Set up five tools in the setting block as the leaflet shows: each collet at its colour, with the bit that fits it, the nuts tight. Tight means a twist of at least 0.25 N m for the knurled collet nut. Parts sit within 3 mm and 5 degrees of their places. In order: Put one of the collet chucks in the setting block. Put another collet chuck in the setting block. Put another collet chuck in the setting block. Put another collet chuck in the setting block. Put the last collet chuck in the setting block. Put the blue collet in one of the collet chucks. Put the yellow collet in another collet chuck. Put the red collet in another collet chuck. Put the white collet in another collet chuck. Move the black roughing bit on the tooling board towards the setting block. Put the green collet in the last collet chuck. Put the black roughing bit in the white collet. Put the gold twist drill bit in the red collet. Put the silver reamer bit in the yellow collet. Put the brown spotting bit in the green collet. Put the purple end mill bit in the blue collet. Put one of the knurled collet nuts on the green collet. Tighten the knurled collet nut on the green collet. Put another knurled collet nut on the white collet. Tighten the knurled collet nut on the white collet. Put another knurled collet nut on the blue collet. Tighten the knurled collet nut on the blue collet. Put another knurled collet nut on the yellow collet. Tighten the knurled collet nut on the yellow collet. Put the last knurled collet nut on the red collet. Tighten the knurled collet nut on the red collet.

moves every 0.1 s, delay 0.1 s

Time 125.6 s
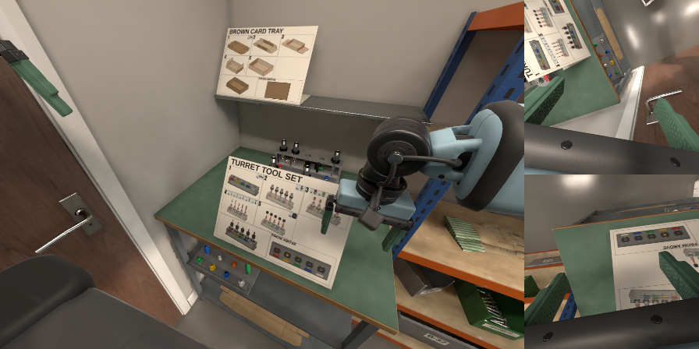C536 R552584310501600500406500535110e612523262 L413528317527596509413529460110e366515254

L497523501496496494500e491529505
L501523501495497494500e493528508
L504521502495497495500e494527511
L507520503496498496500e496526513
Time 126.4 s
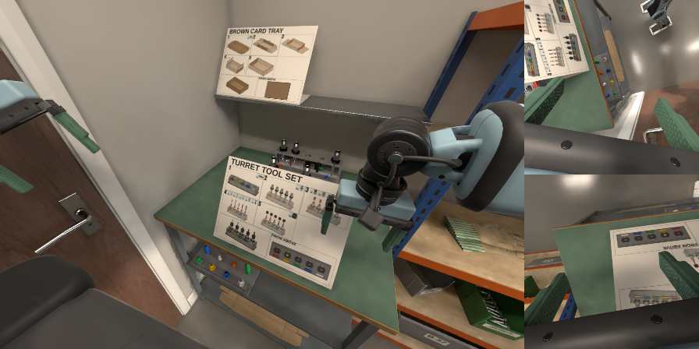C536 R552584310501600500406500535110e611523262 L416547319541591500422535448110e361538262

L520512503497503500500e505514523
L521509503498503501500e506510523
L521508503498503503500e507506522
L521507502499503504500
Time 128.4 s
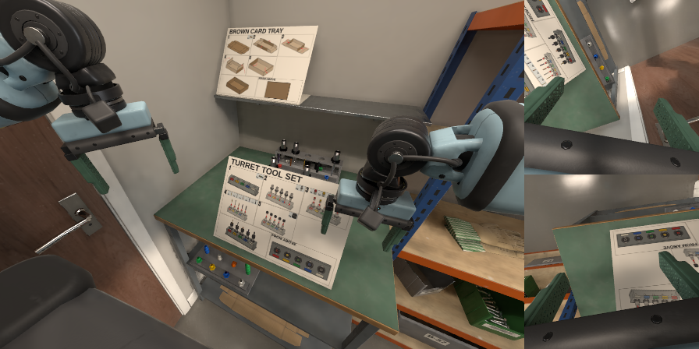C536 R552584310501600500406500535110e611523262 L447553320505600503410506456110e378528293

L501497500503499504500e503489499
L500498500503499504500
L500498500502498503500
L500499500501499502500e502492498
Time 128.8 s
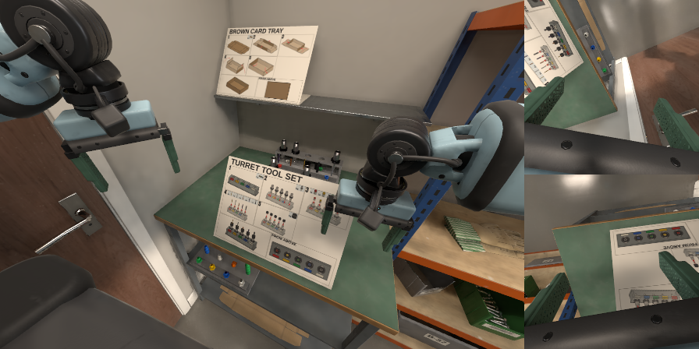C536 R552584310501600500406500535110e611523262 L447552320498600507411502455110e379524293

L500499500501500502500
hold
hold
L499500500500499500500
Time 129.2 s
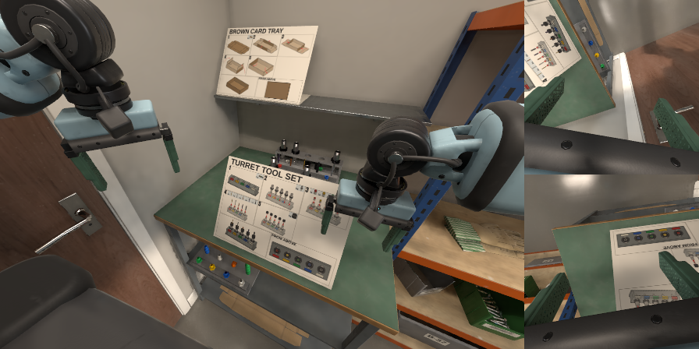C536 R552584310501600500406500535110e611523262 L447552320495600509411500454110e380521293

hold
L500500500
hold
R505499495 L504500500500501500500
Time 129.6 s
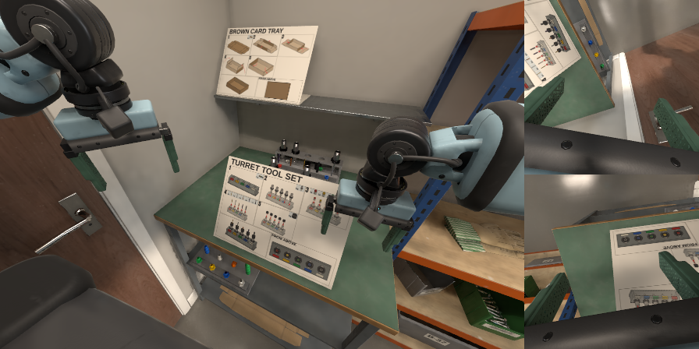C536 R552584310501600500406500535110e611523262 L447552320495600509412500453110e380522293

R518497480500502500500 L514500501501502500500
R531494467500504500500 L524499502502503501500
R538493461500505501500 L529499502502503501500
R538493460500505501500e534498454 L529499502501503501500
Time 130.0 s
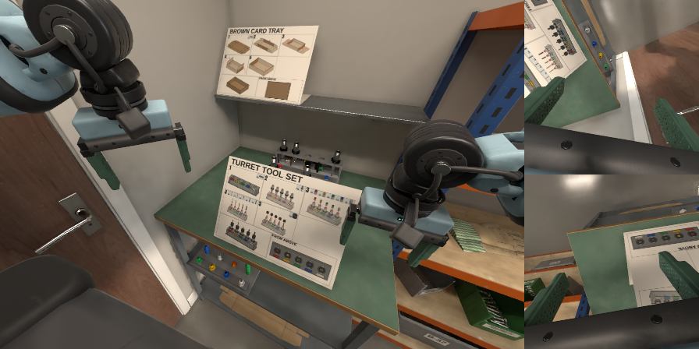C536 R562582300500600501408500538110e619522254 L454552321495599511410500456110e384518295

R536493461499504500500 L527500502501503501500
R535493461499504499500 L526500502502503500500e521484509
R536493461499504500500 L527499503502503500500e521484508
R537493460499505500500 L528499503502503501500e524486510
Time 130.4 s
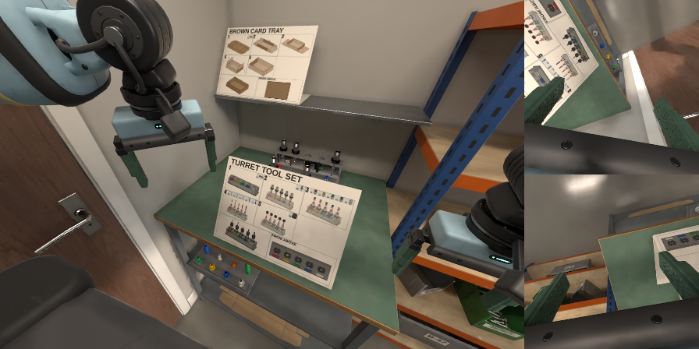C536 R577580283500600501410500545110e633523233 L466552322494599513408500460110e393511301

R538494460499505500500 L528500502501503501500e525488510
R532494466500504500500 L524500502501502500500
R517497481 L513500501501501500500
hold
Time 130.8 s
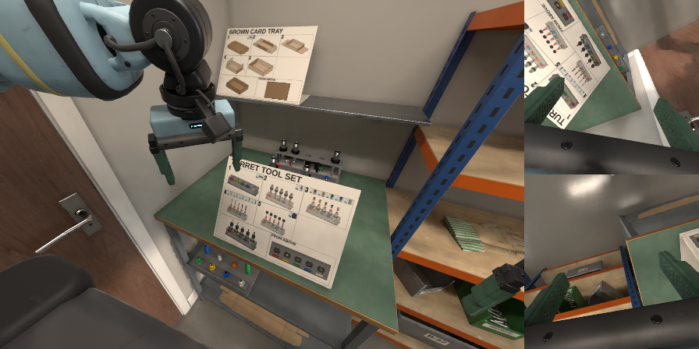C536 R591577267499600501414498550110e641529210 L477552323493599515407499463110e403506305

hold
R500500501
hold
hold
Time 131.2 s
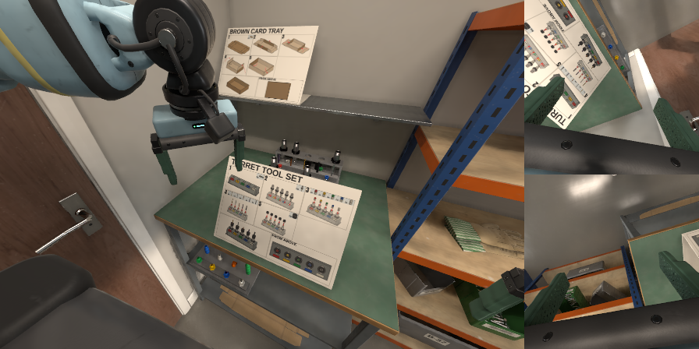C536 R592577267499600501413499550110e642530208 L478552323494599515407500464110e405506305

R501500499 L501499499
R501500500
hold
hold
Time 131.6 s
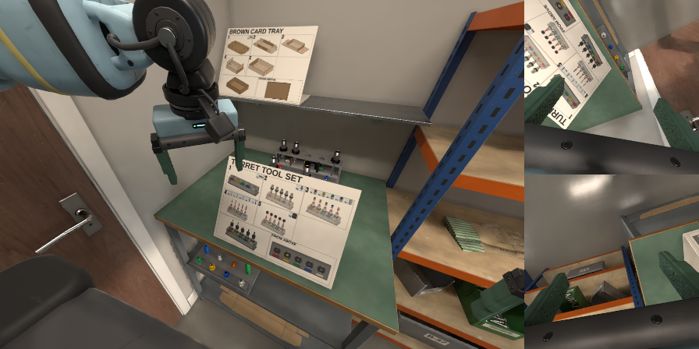C536 R592577267499600500413499550110e642530208 L478552323494599515407500464110e405506305

hold
R501493500501500499500e502512505 L500495499501501500500e501518514
R503480501503500497500e502522509 L499484499503501499500e505537525
R503472505505500496500e500524513 L499485501e512544527
R500479506505500499500e497530518 L499496503499499500500e515538520
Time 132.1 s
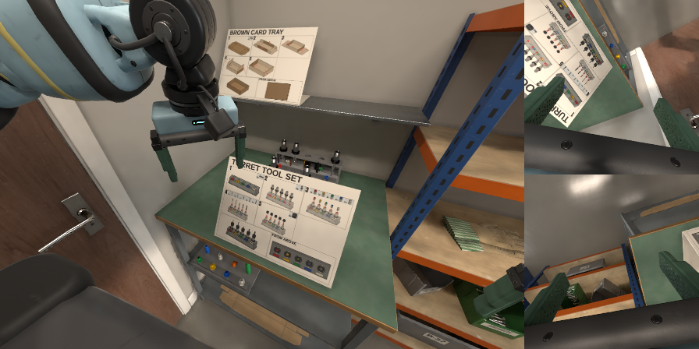C536 R593574268502600503413500550110e643536211 L478550324495598517406501465110e406515312

R497512499496500503500e497542516 L500506503497499501500e510524512
R498524495493500504500e498532509
L500501500
hold
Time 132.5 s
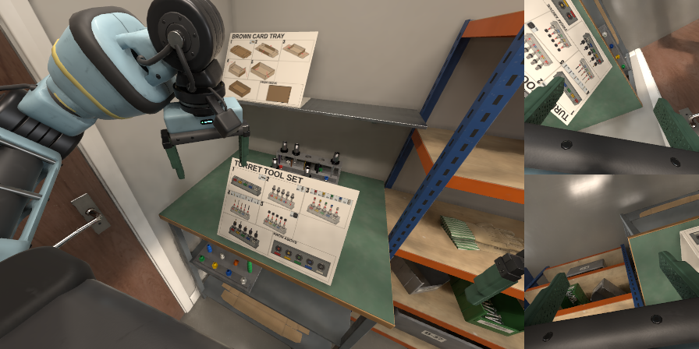C536 R594577271500600501413499550110e643553219 L479552327494599515407500464110e411528320

L499499499
R499501500499500500500 B500501499
R500501501 B501503495
B502507490
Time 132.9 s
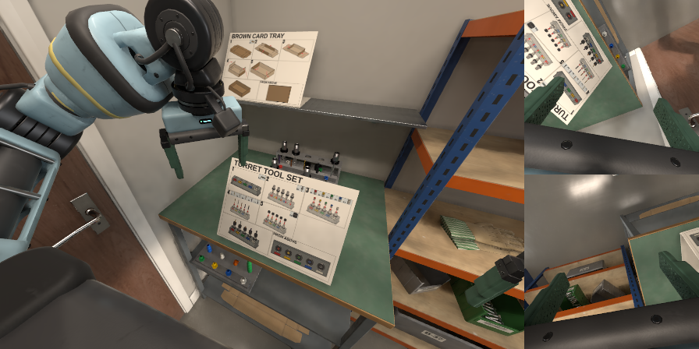C536 R594577271500600500413499550110e643553220 L479552327494599516407500464110e411528320

B503511484
B504514478
B506517472
B507521467
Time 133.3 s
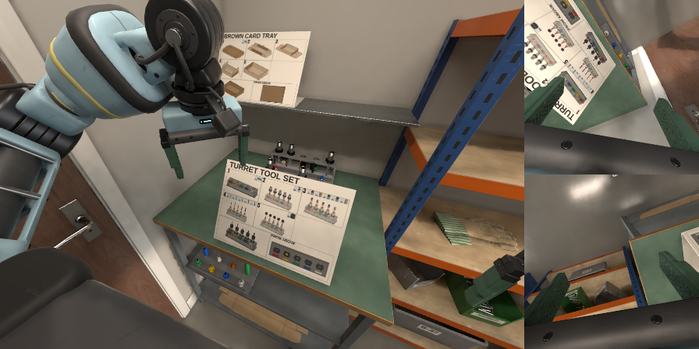C536 R594577271499600500413500550110e643553220 L479552327494599516407500464110e411528320

B507524463
B508527458
B509529454
B510532451
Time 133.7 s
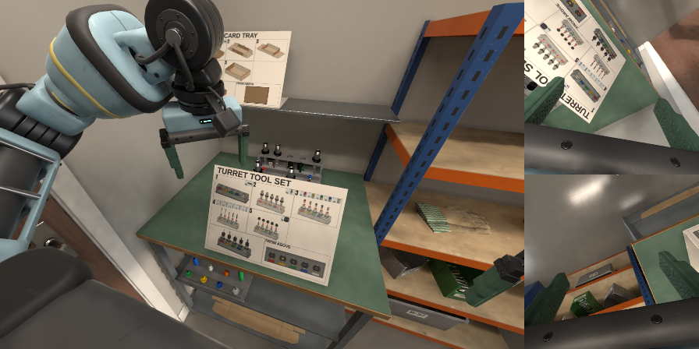C536 R594577271499600500413500550110e643553220 L479552327494599515407500464110e411528320

B511534448
B512535445
B513536443
B513536442
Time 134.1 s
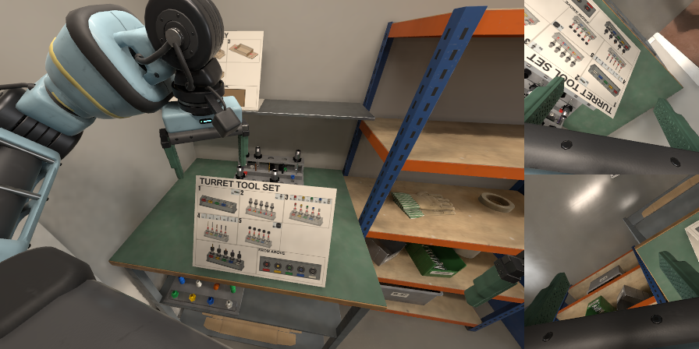C536 R594577271499600500413500550110e643553220 L479552327494599515407500464110e411528320

B512537441
B512538441
B512537441
B513536442
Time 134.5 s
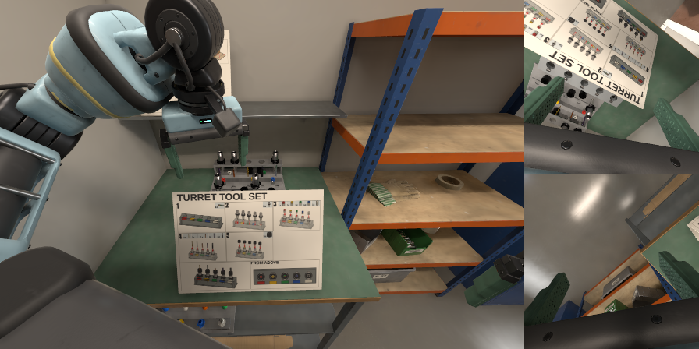C536 R594577271499600500413500550110e641553218 L479552327494599515407500464110e412528324

B512536444
B511535446
B511533448
B510530452
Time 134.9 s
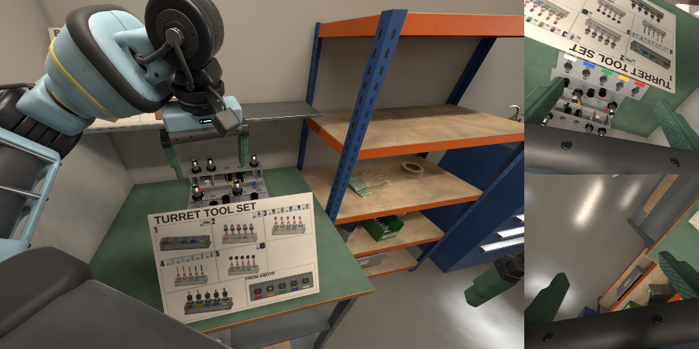C536 R594577271499600500413500550110e641553218 L479552327494599515407500464110e412528323

B509528456
B508526460
B507523464
B506520469
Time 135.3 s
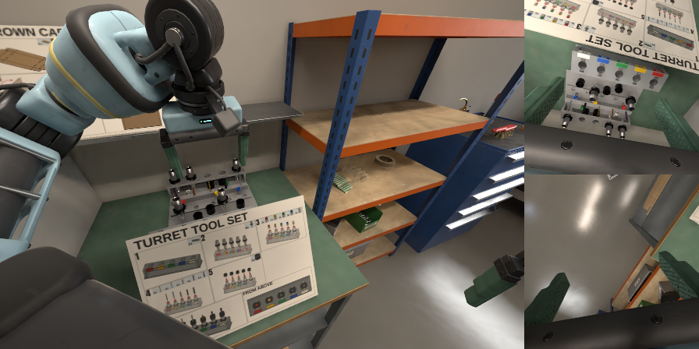C536 R594577271500600500413500550110e642553218 L479552327494599515407500464110e412528322

B505517474
B504513479
B503509485
B502505491
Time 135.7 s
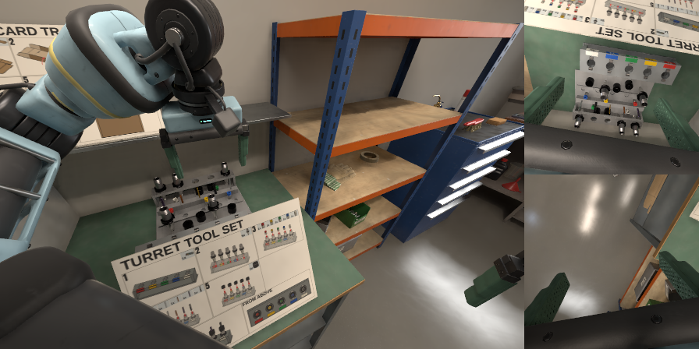C536 R594577271500600500413500550110e643553219 L479552327494599515407500464110e412528320

hold
hold
hold
hold
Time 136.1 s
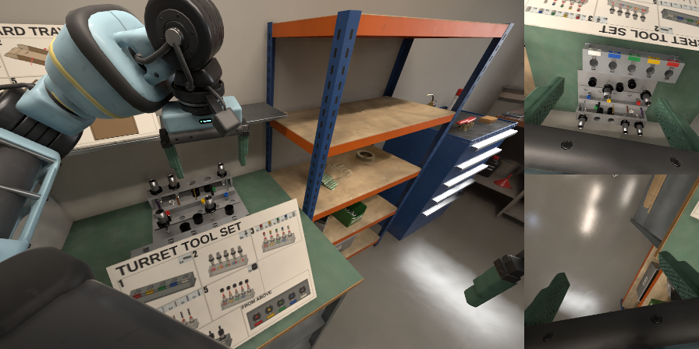C536 R594577271500600500413500550110e643553220 L479552327494599515407500464110e411528320

hold
L496511508497488498460e491496495
L492521515494474497460e482493490
L488528521492465495460e479495488
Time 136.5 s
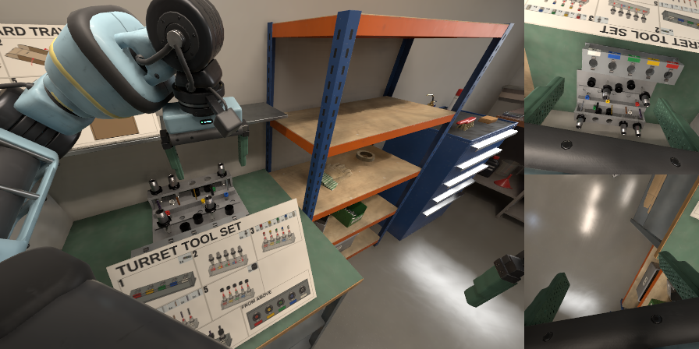C536 R594577271499600500413500550110e643553220 L478555329494599512412500452101e408526318

L487531524492461492460e478506490
L487534526493459491468e479518494
L488534527494459490500e480521494
L489533527496459489500
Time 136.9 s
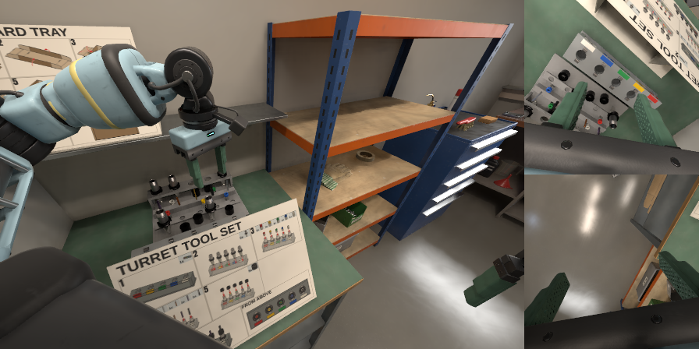C536 R594577271499600500413500550110e643553220 L473567338501600500447500415051e401529315

L489533528498459489500
L489534529500459489500
L489533531502458489500
L488532531504458489500
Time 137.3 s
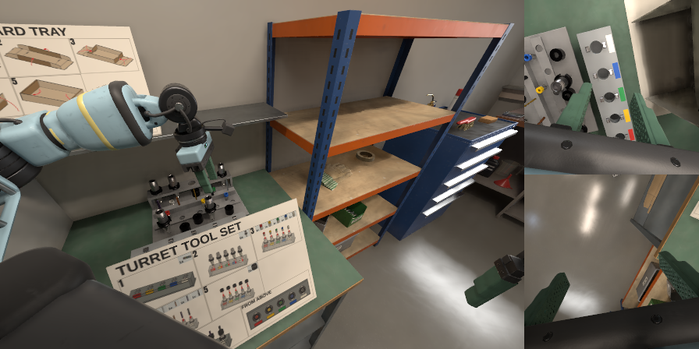C536 R594577271499600500413500550110e643553220 L468582351517598501508500400048e392538312

L487533532505459489500
L487533532507459490500
L486533533508458492500
L485532533509459493500
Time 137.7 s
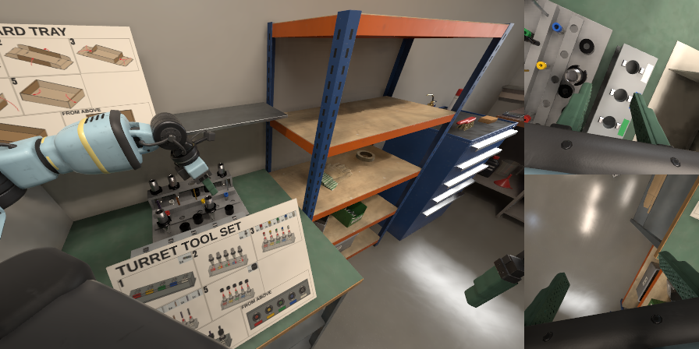C536 R594577271499600500413500550110e643553220 L462597365526594522565500424048e386545307

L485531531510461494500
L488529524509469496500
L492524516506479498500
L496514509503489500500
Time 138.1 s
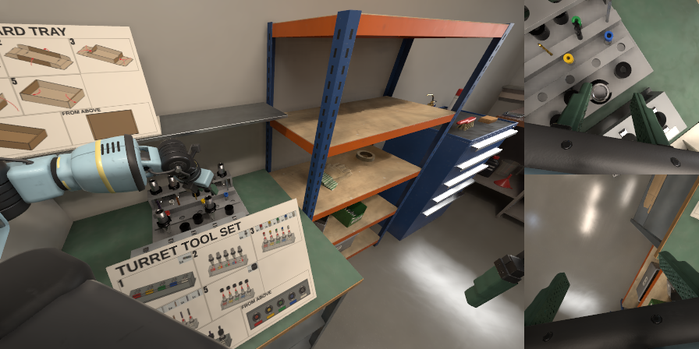C536 R594577271500600500413500550110e643553220 L456611377514588545596499471048e386551307

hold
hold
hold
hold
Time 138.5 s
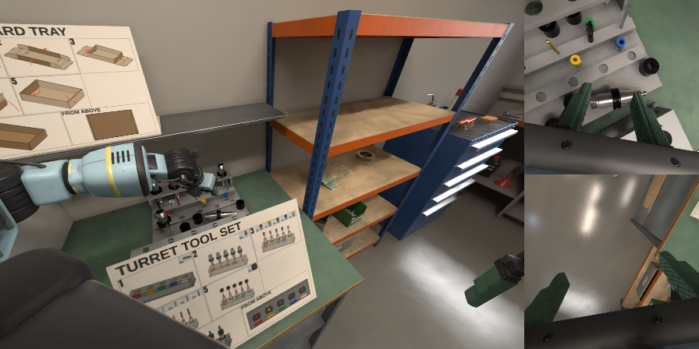C536 R594577271500600500413500550110e643553220 L454614380510587549598500481048e387552308

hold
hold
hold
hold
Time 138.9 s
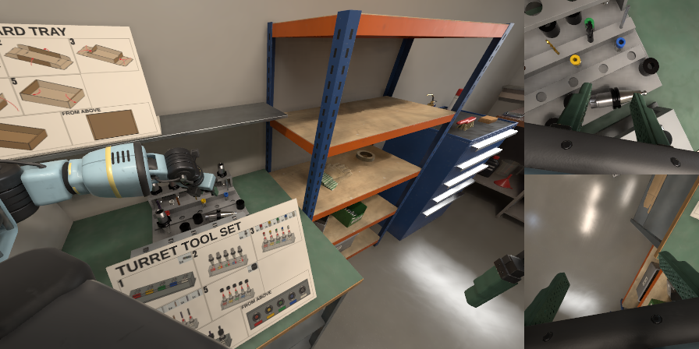C536 R594577271500600500413500550110e643553220 L454614379510587549598500480048e387552308

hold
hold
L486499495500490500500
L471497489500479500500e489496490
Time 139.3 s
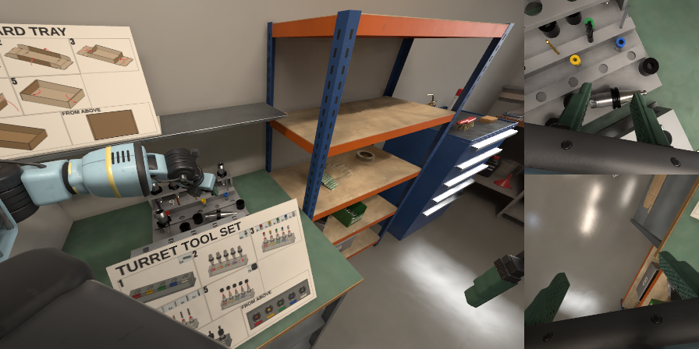C536 R594577271500600500413500550110e643553220 L455614379510587549598500480048e387552308

L458496484500470500500e485495486
L450496481500464500500e484497484
L447496478500461500500e484499483
L448496478500461500500e487499485
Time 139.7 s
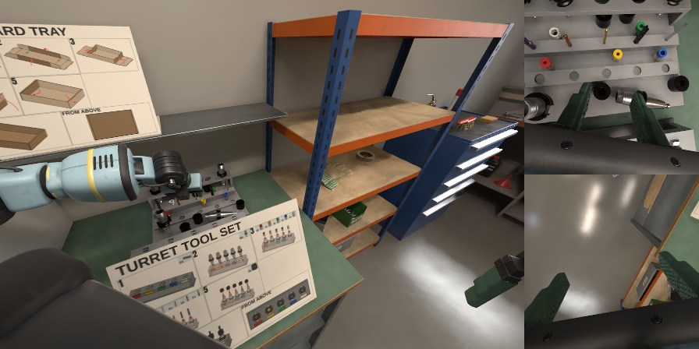C536 R594577271499600500413500550110e643553220 L438613373489587549598500522048e381551302

L454497480500466501500
L463498484499473501500
L474504488499481500500
L483509492499487500500
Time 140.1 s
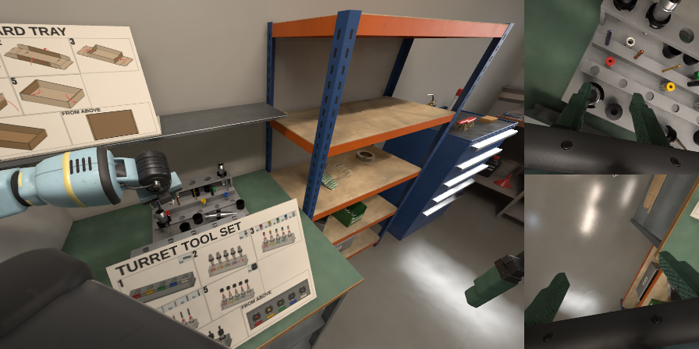C536 R594577271499600500413500550110e643553220 L418611365467587538575499566048e376551296

L491507496
hold
hold
hold
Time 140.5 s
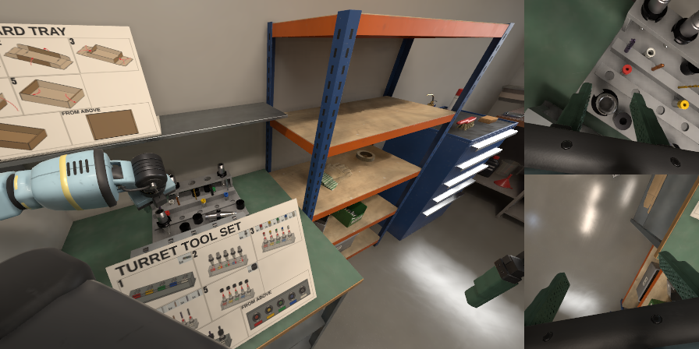C536 R594577271500600500413500550110e643553220 L413613362463587533567500575048e375551295

L502511498
L503523497
L502529498
L501528500
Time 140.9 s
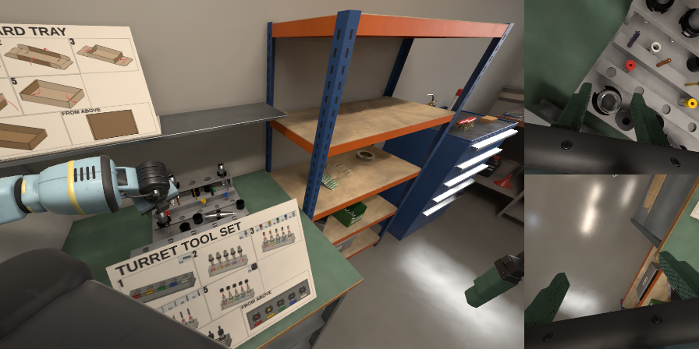C536 R594577271500600500413500550110e643553220 L414620362463587533567500574048e376552296

L500519500
L500508500501500500460
L500502500501500500460
L500500499500500500460
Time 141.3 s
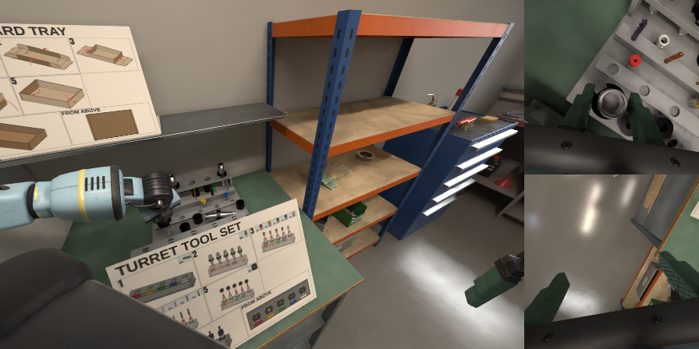C536 R594577271500600500413500550110e643553220 L414627361463587534567500575034e377555297

L500500500
L500498500
L502490500499501500500
L504480501499504499500
L512473504498512497500
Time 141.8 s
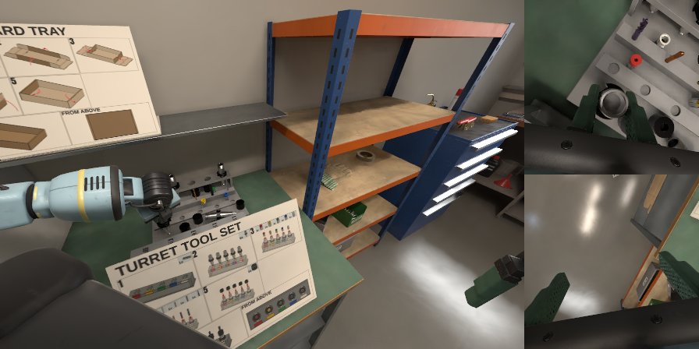C536 R594577271499600500413500550110e643553219 L414626361463587533567501574029e377554297

L520472505495521496500
L526475505493531495500
L526480503491538495500e496491495
L523485500490540496500
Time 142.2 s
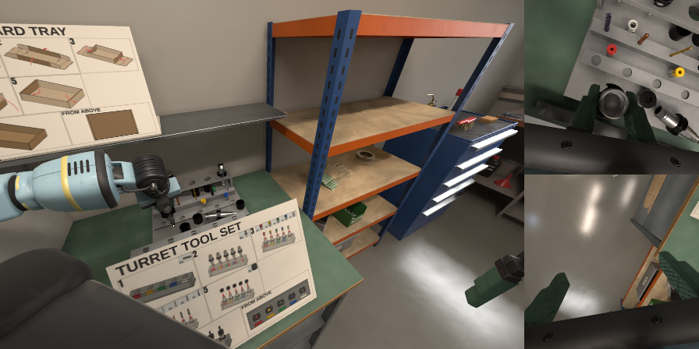C536 R594577271500600500413500550110e643553220 L422615363479591535586500550029e375552295

L520488498490541498500
L517491496491542499500
L516492495492542500500
L513493493494542502500
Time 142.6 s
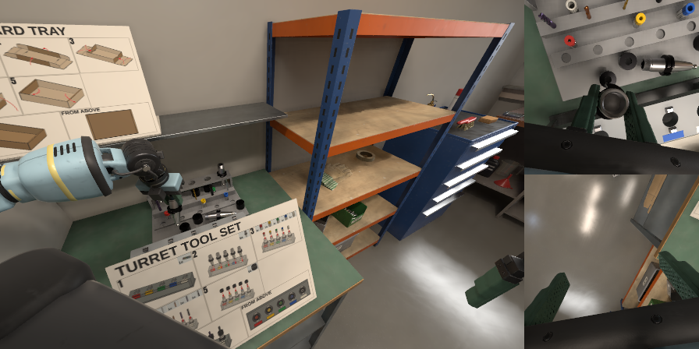C536 R594577271500600500413500550110e643553219 L431610362502597526600500491029e375549294

L511493491496542502500
L508494490498542502500
L507494489499542502500
L506494488499542501500e501496501
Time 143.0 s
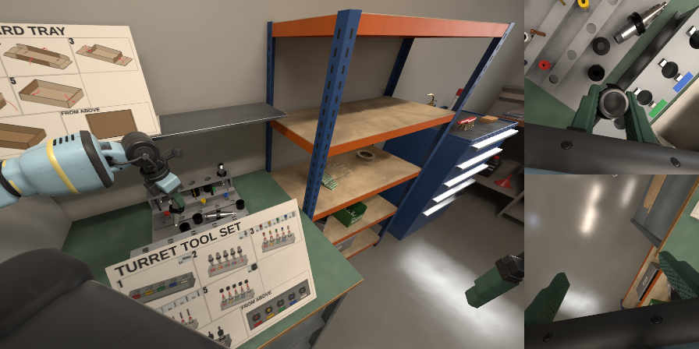C536 R594577271500600500413500550110e643553219 L436607358513598513569500428029e376549295

L505495488499543500500e501496501
L504495487500543500500e500498500
L502496486500542500500e500499500
L501495485500542499500
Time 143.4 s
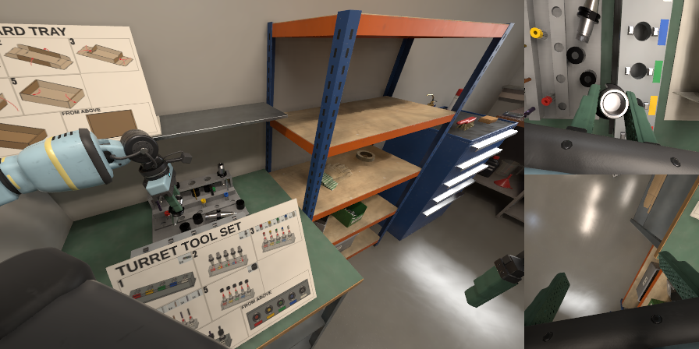C536 R594577271500600500413500550110e643553219 L438606354518598503520500402029e376548296

L500495485500542498500
L498497483500542498500
L495497482499542498500
L493497482497542497500
